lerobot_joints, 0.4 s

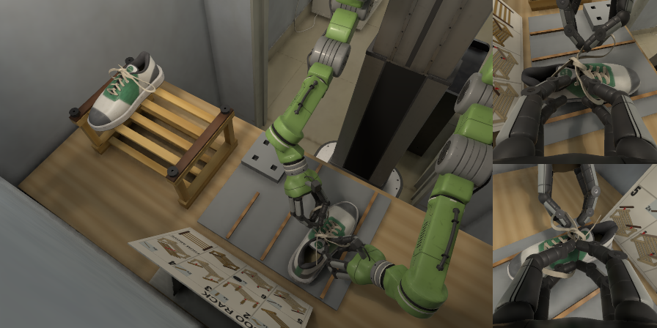R joints -5 -36 80 55 64 -84 51, 528 -8 126, 39 64 -67, 88 -47 7, 0, tips 18 -5 144, 18 8 143, -18 7 145, -18 -5 142. L joints 5 20 50 19 90 -129 31, 566 69 112, -18 -69 -70, -97 26 0, 12, tips 19 14 146, 18 -14 147, -18 -20 147, -18 19 147. Torso joints 749. Base. Camera 880 50 1024, -39 -30 -87, -55 84 -4
{"right_j1.pos": -4.9, "right_j2.pos": -36.5, "right_j3.pos": 80.4, "right_j4.pos": 54.8, "right_j5.pos": 63.6, "right_j6.pos": -83.5, "right_j7.pos": 51.1, "right_grip.pos": 0, "right_thumb_x.pos": 18.4, "right_thumb_y.pos": -4.8, "right_thumb_z.pos": 144.3, "right_index_x.pos": 18.4, "right_index_y.pos": 8.0, "right_index_z.pos": 143.0, "right_middle_x.pos": -18.4, "right_middle_y.pos": 6.6, "right_middle_z.pos": 144.6, "right_ring_x.pos": -18.4, "right_ring_y.pos": -4.7, "right_ring_z.pos": 142.0, "left_j1.pos": 4.9, "left_j2.pos": 19.7, "left_j3.pos": 50.1, "left_j4.pos": 18.7, "left_j5.pos": 90.0, "left_j6.pos": -128.9, "left_j7.pos": 30.8, "left_grip.pos": 9, "left_thumb_x.pos": 18.8, "left_thumb_y.pos": 14.0, "left_thumb_z.pos": 146.5, "left_index_x.pos": 18.4, "left_index_y.pos": -14.0, "left_index_z.pos": 146.8, "left_middle_x.pos": -18.4, "left_middle_y.pos": -20.0, "left_middle_z.pos": 146.8, "left_ring_x.pos": -18.4, "left_ring_y.pos": 19.5, "left_ring_z.pos": 147.0, "t1.pos": 749.3, "forward.pos": 0.0, "left.pos": 0.0, "turn_left.pos": 0.0}

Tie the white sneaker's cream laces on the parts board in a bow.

{"right_j1.pos": -3.6, "right_j2.pos": -37.8, "right_j3.pos": 81.4, "right_j4.pos": 55.7, "right_j5.pos": 64.7, "right_j6.pos": -85.3, "right_j7.pos": 51.0, "right_grip.pos": 0, "right_thumb_x.pos": 18.3, "right_thumb_y.pos": 4.3, "right_thumb_z.pos": 139.7, "right_index_x.pos": 18.4, "right_index_y.pos": -3.6, "right_index_z.pos": 137.1, "right_middle_x.pos": -18.4, "right_middle_y.pos": -2.9, "right_middle_z.pos": 140.1, "right_ring_x.pos": -18.4, "right_ring_y.pos": 1.5, "right_ring_z.pos": 139.5, "left_j1.pos": 4.9, "left_j2.pos": 19.8, "left_j3.pos": 50.0, "left_j4.pos": 18.7, "left_j5.pos": 89.9, "left_j6.pos": -128.9, "left_j7.pos": 30.8, "left_grip.pos": 10, "left_thumb_x.pos": 18.9, "left_thumb_y.pos": 14.2, "left_thumb_z.pos": 146.5, "left_index_x.pos": 18.4, "left_index_y.pos": -14.3, "left_index_z.pos": 147.0, "left_middle_x.pos": -18.4, "left_middle_y.pos": -20.4, "left_middle_z.pos": 146.6, "left_ring_x.pos": -18.4, "left_ring_y.pos": 19.4, "left_ring_z.pos": 147.0, "t1.pos": 749.3, "forward.pos": 0.0, "left.pos": -0.1, "turn_left.pos": 0.0}
